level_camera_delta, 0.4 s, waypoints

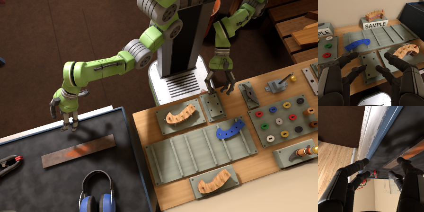R -397 915 232, -49 79 -37, 61 0 -80, 65, tips 18 -12 146, 18 69 147, -18 52 147, -18 -9 146. L 249 969 362, -1 59 -81, -100 0 2, 60, tips 18 38 147, 18 -38 147, -18 -20 147, -18 20 147. Base. Camera 1082, -1 96 29, 100 1 0

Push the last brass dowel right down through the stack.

done
